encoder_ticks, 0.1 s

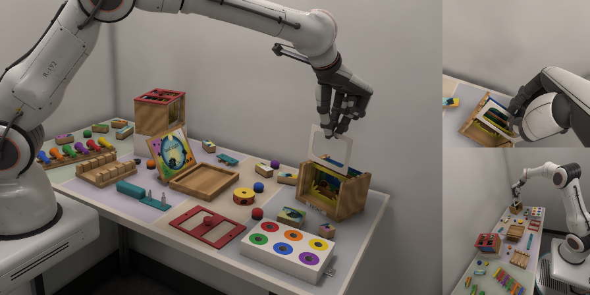R joints 48 30 74 13 50 -56, 619 -487 234, 4 -3 -100, 94 -33 5, 0, tips 21 58 176, 33 77 178, 9 76 177, -15 61 79, -31 59 72. Torso joints 472. Base. Camera -362 -746 581, 79 47 -39, 53 -85 5
2591,2384,2894,2198,2613,1413,0,21,58,176,33,77,178,9,76,177,-15,61,79,-31,59,72,472,0,0,2048

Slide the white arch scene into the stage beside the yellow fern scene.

2597,2386,2899,2223,2614,1383,0,23,71,171,32,70,175,8,69,173,-14,60,79,-31,59,73,472,0,0,2048
